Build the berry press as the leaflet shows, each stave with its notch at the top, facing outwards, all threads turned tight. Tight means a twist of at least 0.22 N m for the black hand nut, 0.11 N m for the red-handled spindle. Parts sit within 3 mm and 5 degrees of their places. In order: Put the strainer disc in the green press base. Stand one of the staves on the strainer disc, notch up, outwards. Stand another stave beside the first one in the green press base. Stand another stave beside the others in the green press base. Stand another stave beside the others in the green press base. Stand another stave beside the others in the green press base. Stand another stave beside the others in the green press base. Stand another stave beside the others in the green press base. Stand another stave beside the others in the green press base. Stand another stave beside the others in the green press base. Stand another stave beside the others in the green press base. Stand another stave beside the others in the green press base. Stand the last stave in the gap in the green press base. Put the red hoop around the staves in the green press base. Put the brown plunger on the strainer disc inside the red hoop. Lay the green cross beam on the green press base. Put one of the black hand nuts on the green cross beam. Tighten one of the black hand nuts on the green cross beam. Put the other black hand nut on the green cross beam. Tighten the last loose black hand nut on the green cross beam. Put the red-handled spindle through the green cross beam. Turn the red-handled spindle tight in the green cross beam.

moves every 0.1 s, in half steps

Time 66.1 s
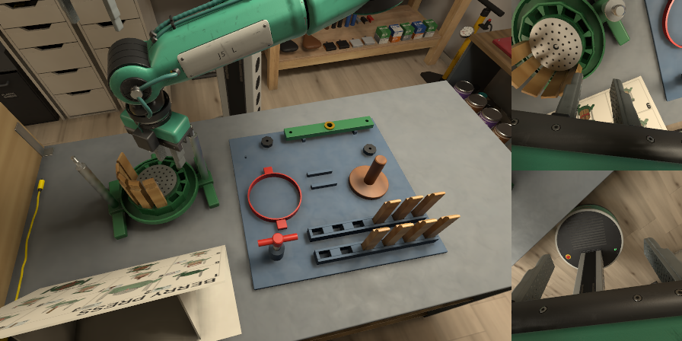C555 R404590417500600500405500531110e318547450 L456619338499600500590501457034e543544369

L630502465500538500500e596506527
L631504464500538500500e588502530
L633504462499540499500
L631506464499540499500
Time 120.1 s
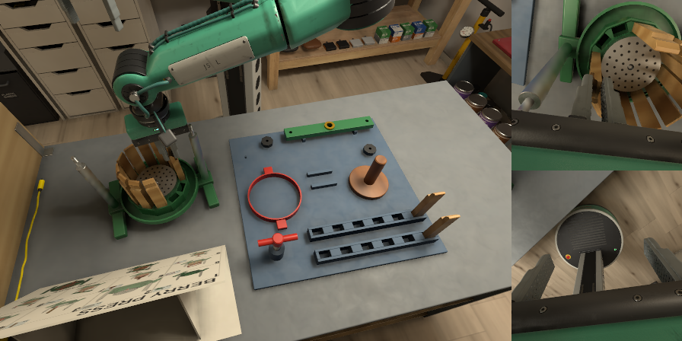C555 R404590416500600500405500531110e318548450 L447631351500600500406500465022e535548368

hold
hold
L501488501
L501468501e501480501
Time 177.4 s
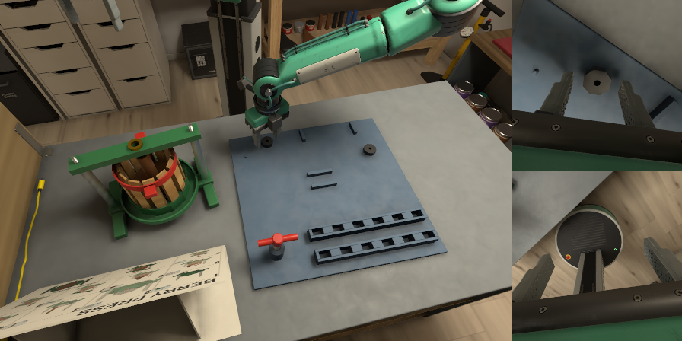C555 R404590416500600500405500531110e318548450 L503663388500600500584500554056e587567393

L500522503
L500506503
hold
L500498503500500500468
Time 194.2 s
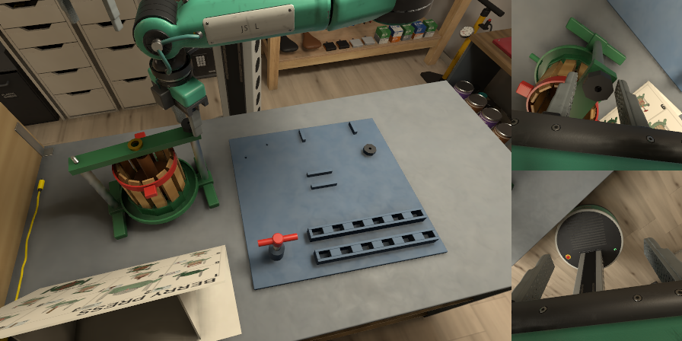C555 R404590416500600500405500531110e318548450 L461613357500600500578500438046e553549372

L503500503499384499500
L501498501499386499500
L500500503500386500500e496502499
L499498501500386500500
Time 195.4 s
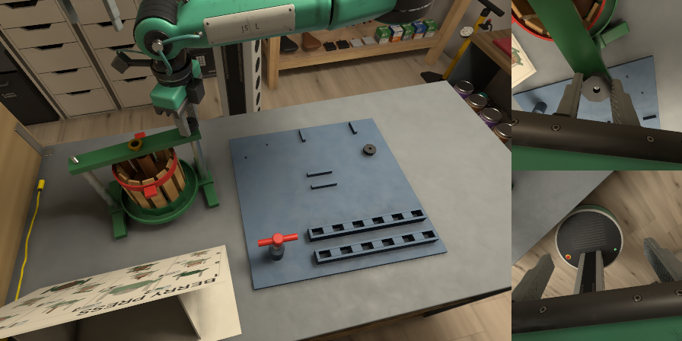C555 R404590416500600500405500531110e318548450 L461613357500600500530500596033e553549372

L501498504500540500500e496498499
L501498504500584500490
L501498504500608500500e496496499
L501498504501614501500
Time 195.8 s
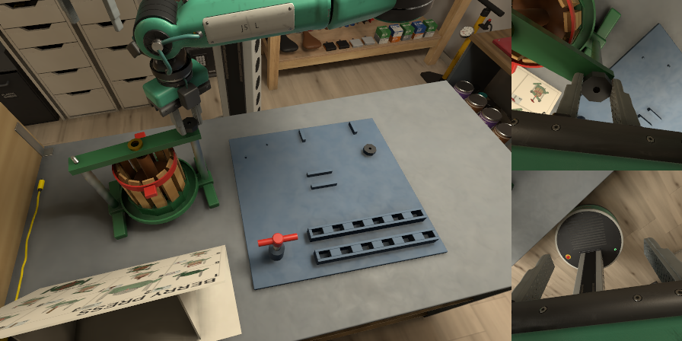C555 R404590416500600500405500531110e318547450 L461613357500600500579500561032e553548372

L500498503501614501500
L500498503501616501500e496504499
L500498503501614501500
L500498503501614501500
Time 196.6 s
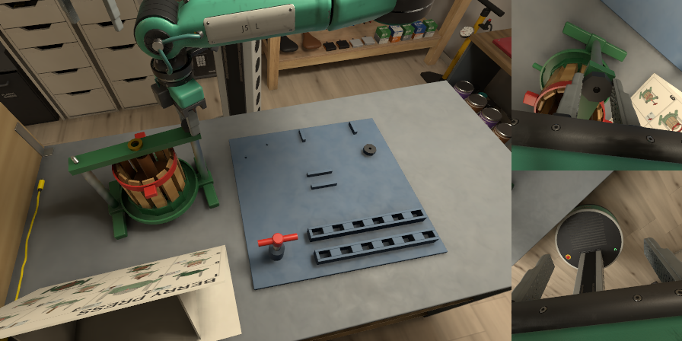C555 R404590416500600500405500531110e318547450 L461613357500600499550499413032e553549372

L499498504503616500500
L499498504503614500500
L499498504503614500500e496500499
L499498504503614500500
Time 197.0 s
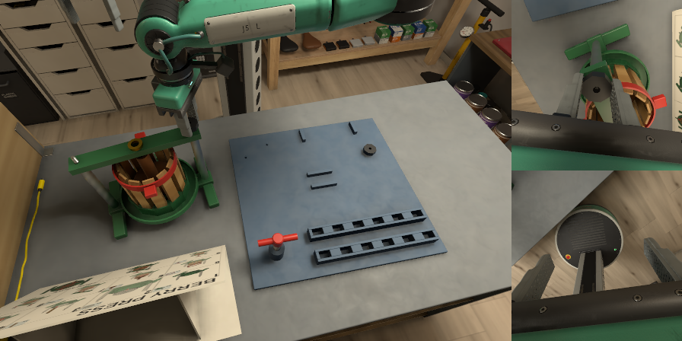C555 R404590416500600500405500531110e318548450 L461613357500600499467499405032e553549372

L499498504503616500500
L499498504503616500500e491502497
L499498504503616500500
L500498506503612500500
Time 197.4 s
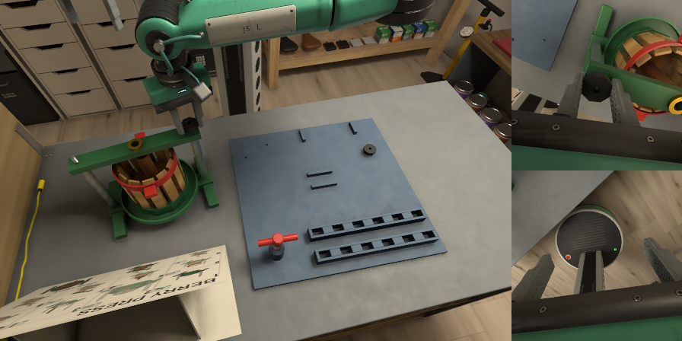C555 R404590416500600500405500531110e318547450 L461613357499600499407499462032e553549372

L500498506501614499500e496502499
L500498506501616499500
L500498506501614499500
L500498506500614500500e496502499
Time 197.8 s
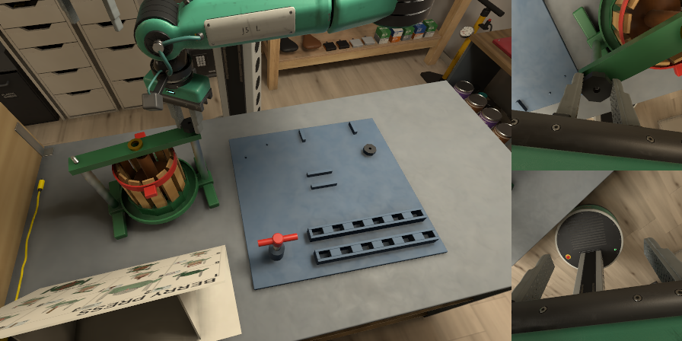C555 R404590416500600500405500531110e318548450 L461613357500600500411500545032e553550372

L500498506500614500500
L500498506500612500500e496500499
L500498506500578500500
L501498504500532500500
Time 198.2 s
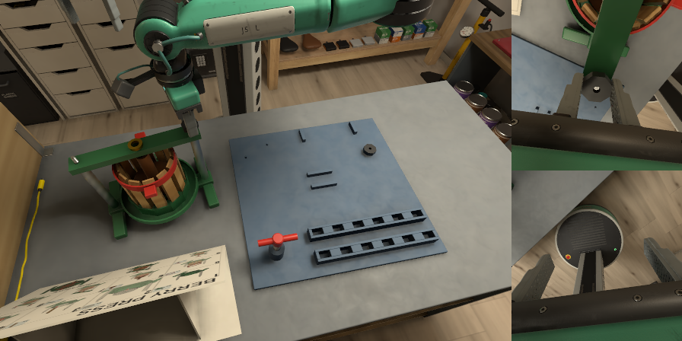C555 R404590416500600500405500531110e318547450 L461613357500600500457500590032e553550372

hold
L501498504500500500500
L501498504500500500513
hold
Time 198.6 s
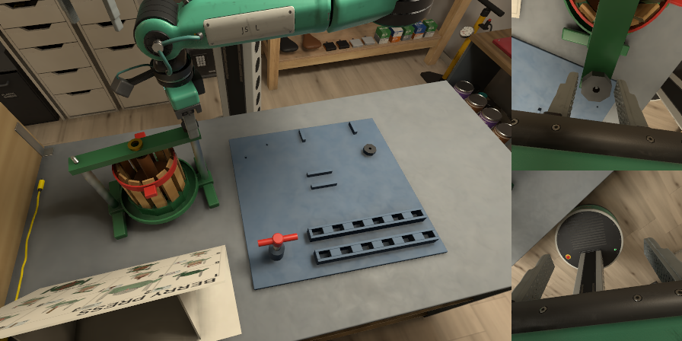C555 R404590417500600500405500531110e318547450 L461613357500600500458500591045e553550372

hold
hold
L501500501500496500500
L500500503500462500500
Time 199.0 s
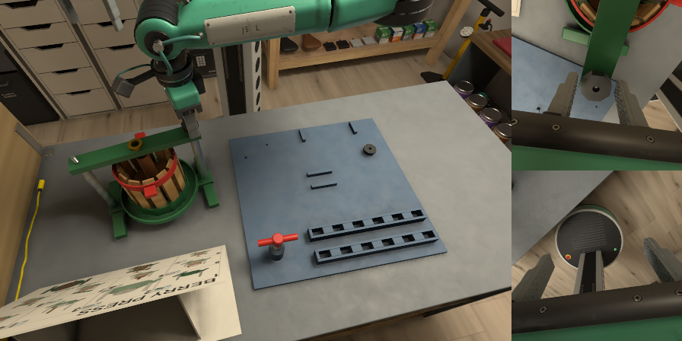C555 R404590416500600500405500531110e318547450 L461613357500600500453500588045e553550372

L500498503500416500500e496500499
L500498503500390500500
L501498501500384500500e493498499
L501498501500386497500
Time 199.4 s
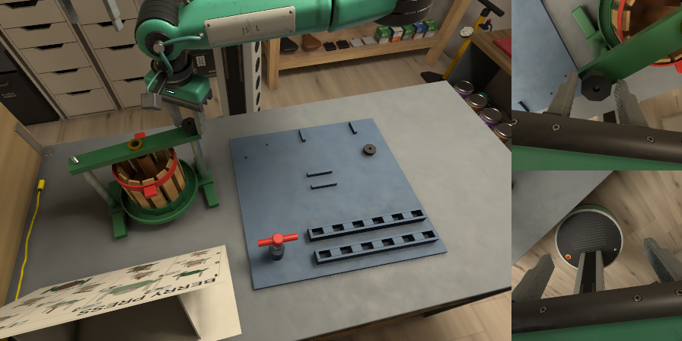C555 R404590417500600500405500531110e318548450 L461614357500600500404500529045e553550372

L501496501500386497500
L500498503500384500500e496502499
L501500501500384500500
L501498501499384499500e496496499
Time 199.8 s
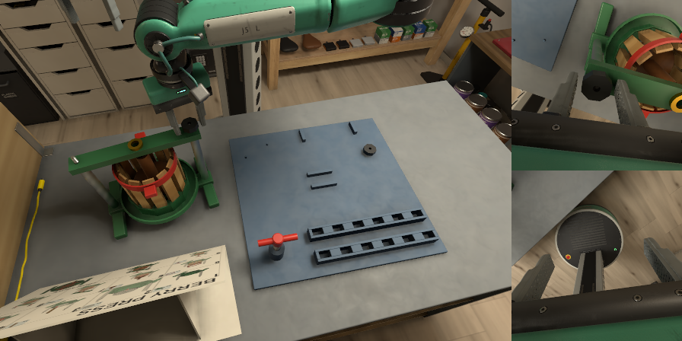C555 R404590416500600500405500531110e318547450 L461613357500600500416500446045e553550372

L500498503499384499500
L500498503499386499500
L501500504500386500500e500500500
L500498503500384500500
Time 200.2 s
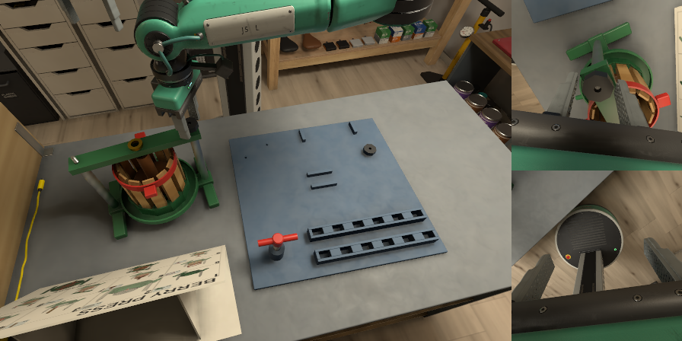C555 R404590416500600500405500531110e318548450 L461613357500600500486500401045e553550372

L501496501500384500500
L501498501501386499500e496496499
L500498503501386499500
L500498503499386499500
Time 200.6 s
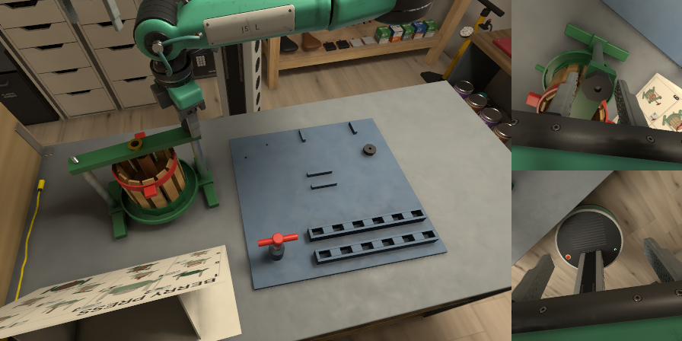C555 R404590416500600500405500531110e318547450 L461613357500600500566500425045e553549372

L501500501499384499500
L501498501500384500500e500498500
L500498503500384500500
L500498503499384499500
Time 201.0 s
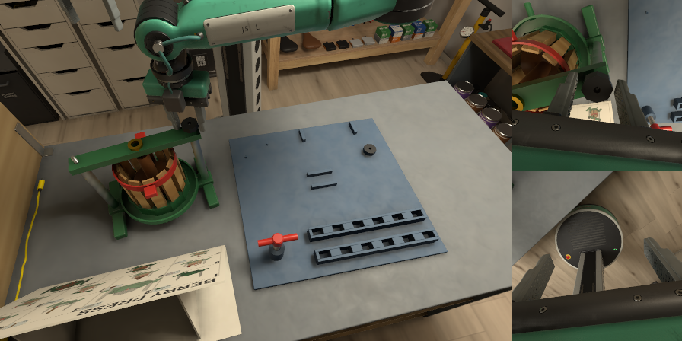C555 R404590417500600500405500531110e318548450 L461613357500600500600500502045e553549372

L500498503499386499500e496496499
L501498501500386500500
L501498501500384500500
L501498501500384500500e496502499
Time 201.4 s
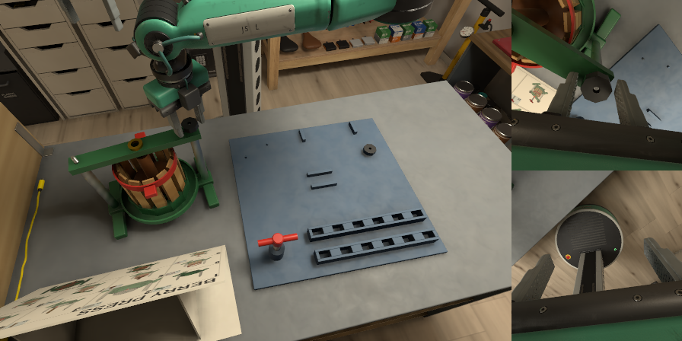C555 R404590416500600500405500531110e318548450 L461613357500600500565500576045e553549372

L500498503499388499480
L500498503499422499500
L501500504500470500500
hold
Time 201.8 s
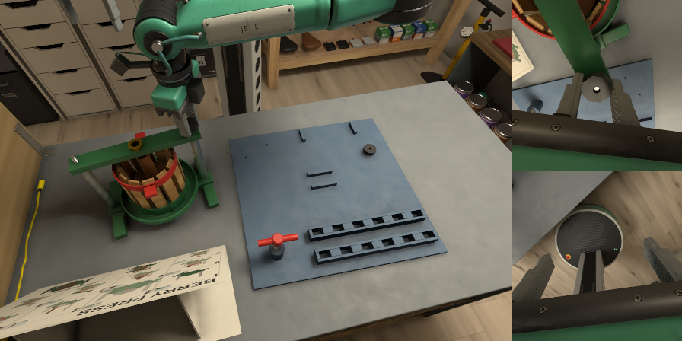C555 R404590416500600500405500531110e318547450 L461613357500600500524500597032e553549372

L501498504500504500500
L501498504500540500491e496500499
L501498504501584501500
L501498504501610501500e500500500
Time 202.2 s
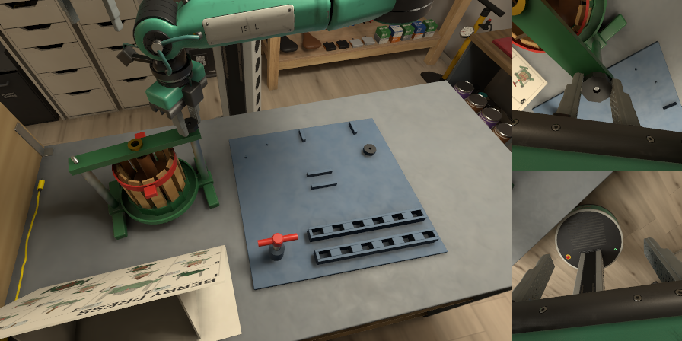C555 R404590416500600500405500531110e318547450 L461613357500600500560500580032e553549372

L503498503501618501500
L501498501501618501500
L501498501501614501500e496502499
L500498503501616501500
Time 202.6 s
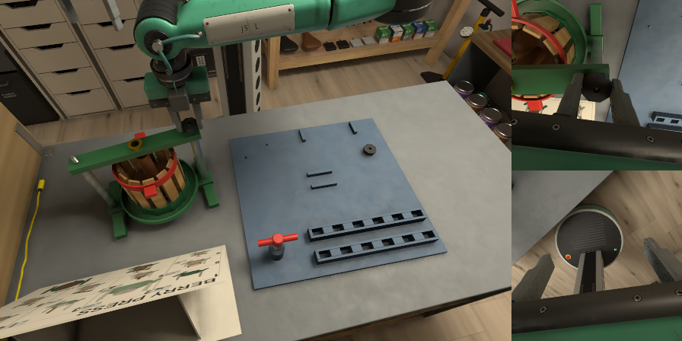C555 R404590417500600500405500531110e318547450 L461613357500600499600500506032e553549372

L500498503501616501500
L500498503501616501500e500502500
L500500503503614500500
L500500503503614500500e496502499
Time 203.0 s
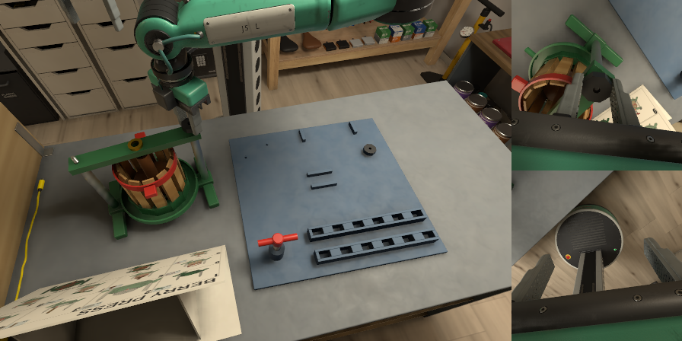C555 R404590417500600500405500531110e318548450 L461613357500600499570499428032e553549372

L500500503503618500500
L499500504503616500500
L499500504503614500500e496500499
L499500504503614500500
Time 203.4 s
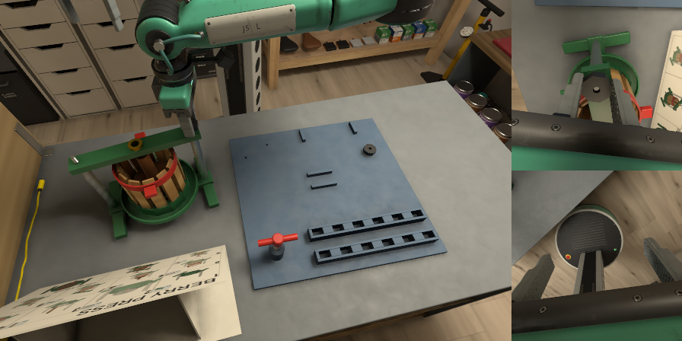C555 R404590416500600500405500531110e318548450 L461613357500600499491499400032e553549372

L499500504503616500500
L499500504503616500500e491504497
L499500504503618500500
L497500506503616500500
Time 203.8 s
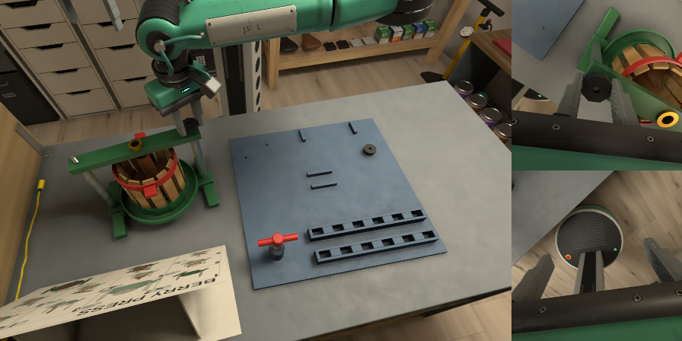C555 R404590416500600500405500531110e318547450 L461613357499600499418499442032e554550372

Re501504499 L499500507501614499500e493502499
L499500507501616499500
L499500507501616499500
L500500506501616499500e491502497
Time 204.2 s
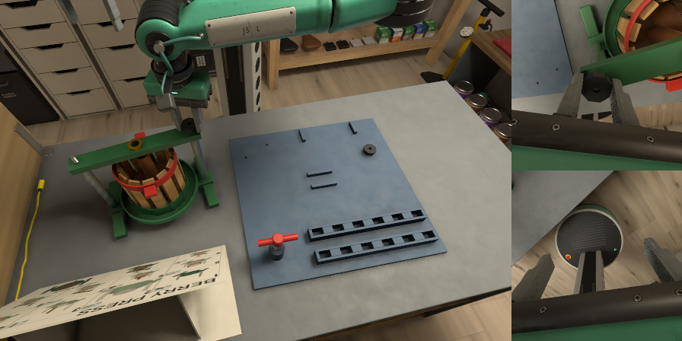C555 R404590416500600500405500531110e318547450 L461614357499600499403500524032e553550372

L500500506501616499500
L500500506501618499500
L500500506501612499500e491502497
L500500506501576499500
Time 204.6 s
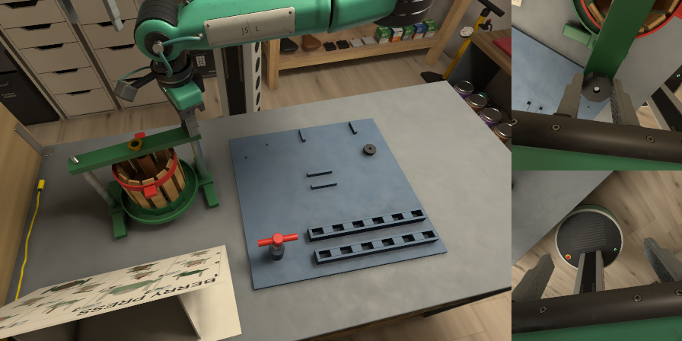C555 R404590416500600500405500531110e318547450 L461614357500600500452500588032e553550372

L501500504501532499500
hold
hold
L503500506501500499514
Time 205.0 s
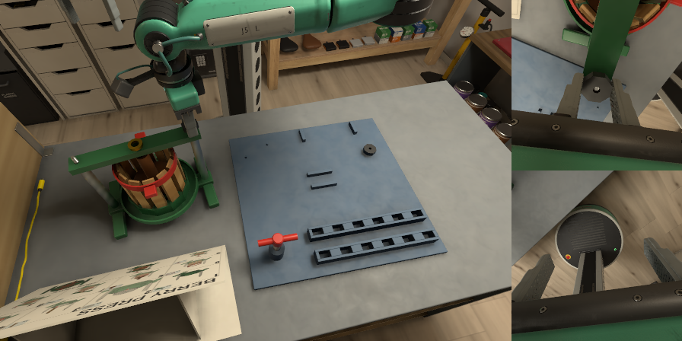C555 R404590417500600500405500531110e318547450 L461614357500600500458500591032e553550372

hold
hold
L500496503500498500500
L499496501500496500500
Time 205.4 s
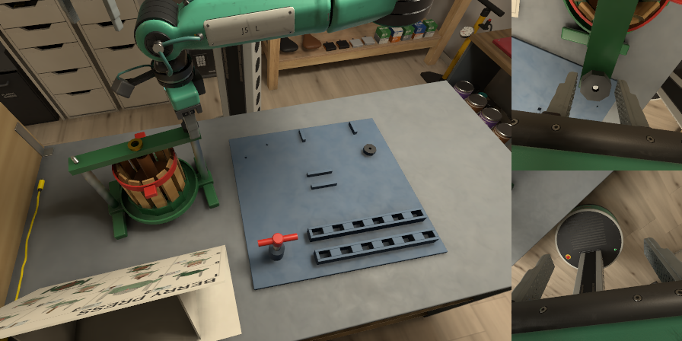C555 R404590417500600500405500531110e318547450 L461614357500600500458500591046e553550372

L500498500500464500500
L501500501500422500500
Re500500500 L501498501500398500500e497498500
L500498503499394499500
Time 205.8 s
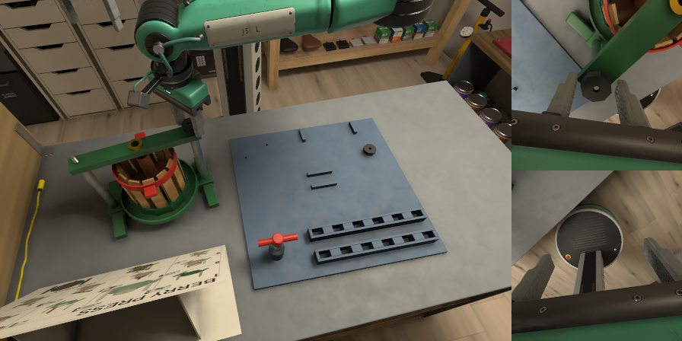C555 R404590416500600500405500531110e318547450 L461614357500600500415500553046e553550372

L500498503499394499500
L500498503500392500500e496502499
Re503508497 L501498501500392500500
L501498501499392499500e496496499
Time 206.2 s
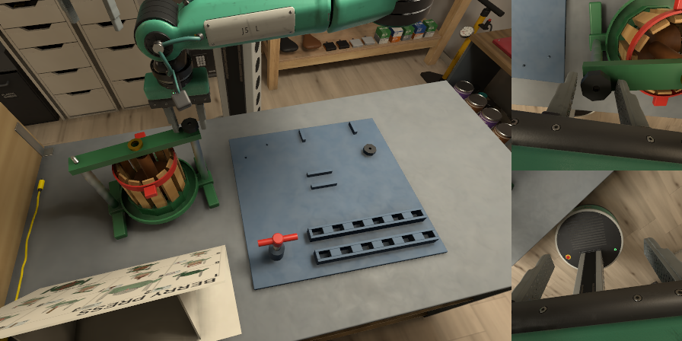C555 R404590417500600500405500531110e318547450 L461614357500600500403500476046e553550372

L501500504499392499500
L500496503500392500500
L501500504500392500500e500500500
L501498501500394500500
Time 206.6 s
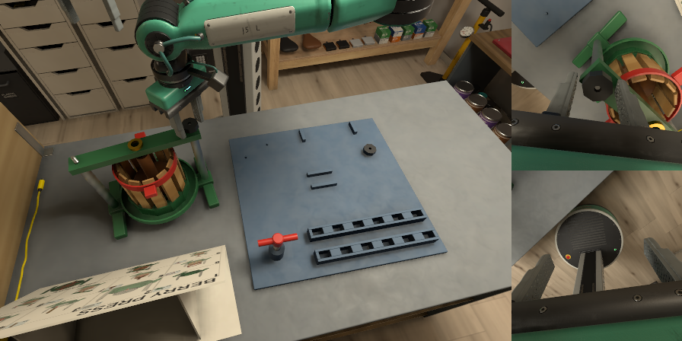C555 R404590417500600500405500531110e318548450 L461614357500600500449500414046e553550372

L501498501501394499500
L501498501501392499500e496498499
L500498503499392499500
L500498503499392499500
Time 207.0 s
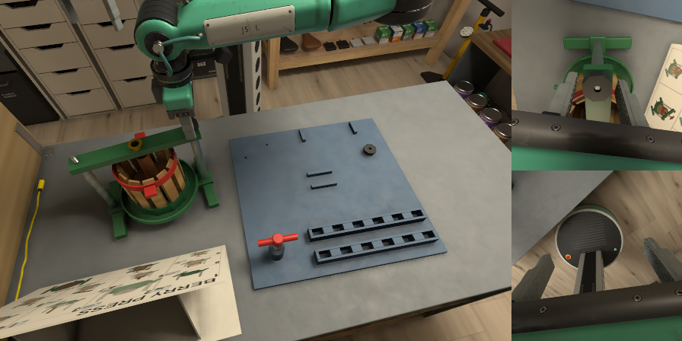C555 R404590416500600500405500531110e318548450 L461614357500600500527500404046e553549372

L500498503500392500500e496500499
L501498501500392500500
L501498501500394500500
L501500501500394500480e493502499
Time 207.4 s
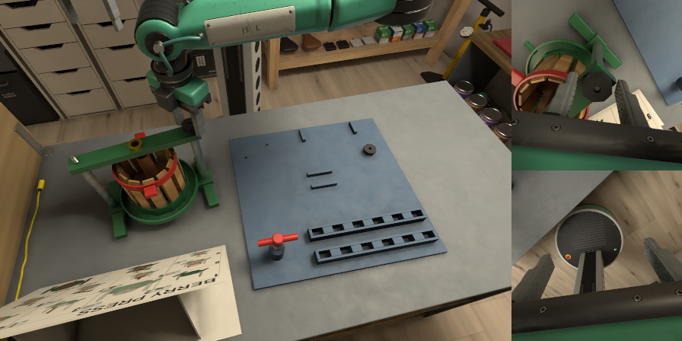C555 R404590417500600500405500531110e318547450 L461614357500600500588500452046e553550372

L500498503500430500500
L500498503500472500500
L500496503500494500500
L500496503500502500500
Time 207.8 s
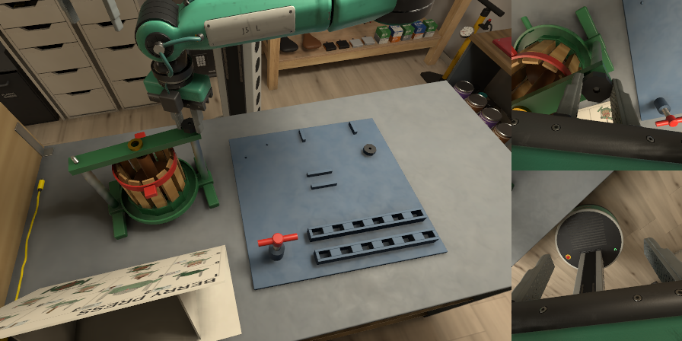C555 R404590416500600500405500531110e318548450 L461614357500600500596500473032e553549372

L500496503500538500491
L500498503500580500500
L500498503500602500500e499500499
L500498503500608500500
